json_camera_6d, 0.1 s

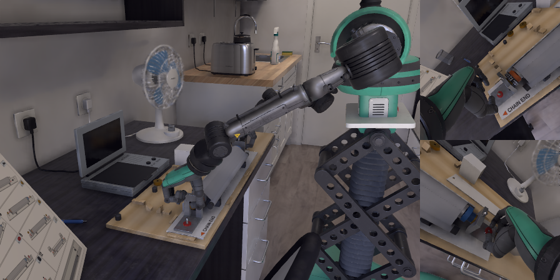R 119 32 1352, 0 95 32, -94 -11 31, 6, tips 18 32 107, 18 61 108, 6 44 65, -10 41 58, -22 41 52. L -60 164 868, 4 94 34, 87 13 -48, 16, tips 17 -25 107, 17 -69 108, 6 -43 74, -10 -40 66, -22 -39 60. Base. Camera 511, 0 -94 -33
{"right": {"position": [0.119, 0.032, 1.352], "rotation": [-0.328, 0.301, -0.895, -0.945, -0.109, 0.310], "gripper": 0.006, "thumb": [0.018, 0.032, 0.107], "index": [0.018, 0.061, 0.108], "middle": [0.006, 0.044, 0.065], "ring": [-0.010, 0.041, 0.058], "little": [-0.022, 0.041, 0.052]}, "left": {"position": [-0.060, 0.164, 0.868], "rotation": [0.492, -0.314, 0.812, 0.870, 0.133, -0.476], "gripper": 0.016, "thumb": [0.017, -0.025, 0.107], "index": [0.017, -0.069, 0.108], "middle": [0.006, -0.043, 0.074], "ring": [-0.010, -0.040, 0.066], "little": [-0.022, -0.039, 0.060]}, "base": [0.000, 0.000, 0.000]}

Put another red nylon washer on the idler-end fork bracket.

{"right": {"position": [0.119, 0.041, 1.355], "rotation": [-0.328, 0.290, -0.899, -0.945, -0.112, 0.309], "gripper": 0.000, "thumb": [0.018, 0.034, 0.105], "index": [0.019, 0.058, 0.106], "middle": [0.006, 0.044, 0.065], "ring": [-0.010, 0.042, 0.058], "little": [-0.021, 0.041, 0.052]}, "left": {"position": [-0.060, 0.164, 0.868], "rotation": [0.492, -0.314, 0.812, 0.870, 0.133, -0.476], "gripper": 0.016, "thumb": [0.017, -0.025, 0.107], "index": [0.017, -0.069, 0.108], "middle": [0.006, -0.043, 0.074], "ring": [-0.010, -0.041, 0.065], "little": [-0.021, -0.039, 0.059]}, "base": [0.000, 0.000, 0.000]}
